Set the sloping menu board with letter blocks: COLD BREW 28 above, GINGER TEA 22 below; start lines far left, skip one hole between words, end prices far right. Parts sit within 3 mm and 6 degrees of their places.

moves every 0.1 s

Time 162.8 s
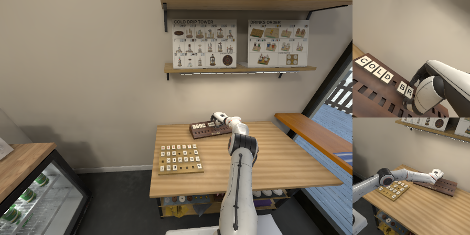C534 R588677483490590542478457587026t521533677i521600678m509561603r486559590l469556581e570597339

R499476489498500503500m499500502r500500503l501500502
R494476484494500510500r500499502l501500502
R487484478489500520500r500499502l500500502
R481494474483501526500m500501501
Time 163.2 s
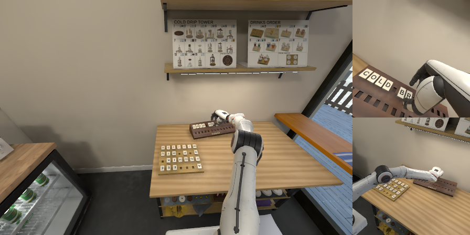C534 R584669477476591535484461591026t521533677i522600678m509561605r486558593l470556584e571590336

R478497471478503530500
R476500469474505530500
R475502468471506528500
R473503468469507525500
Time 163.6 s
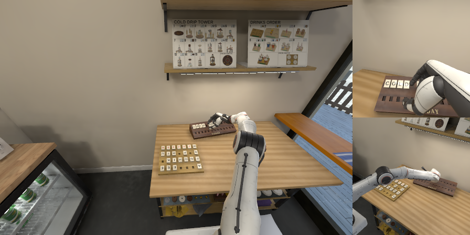C534 R572668463440580507503493600027t521533677i522600678m509562605r486557594l469556584e572591335

R472505467466508523500
R472505467465510520500
R472506467464512517500
R471506466463513514500
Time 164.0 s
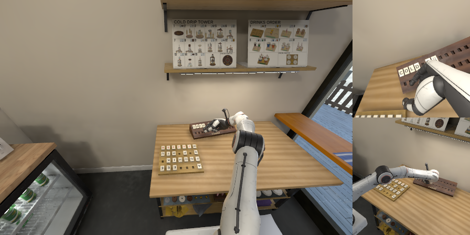C534 R559669448417554485514545588027t521533677i522600678m509562605r486557594l469556584e571589336

R471506466462514510500
R472505466463515506500
R470505464463515503500
R471504464463516499500
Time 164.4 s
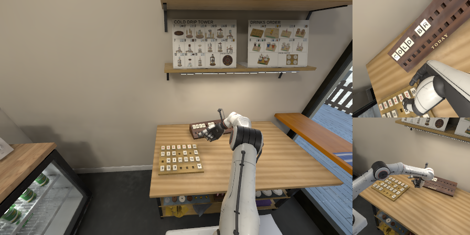C534 R548670435408536482522582553027t521533677i522600678m509562605r486557594l469556584e565582334

R471504465464517496500
R472503466466518493500
R472503467468518490500
R472502467470518488500
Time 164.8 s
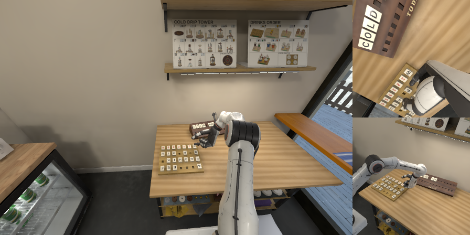C534 R536672420407535492536593497027t521533677i522600678m509562605r486557594l469556584e557572331

R471501467471518486500
R472501468472518484500
R472501469474519482500
R473501470477519481500
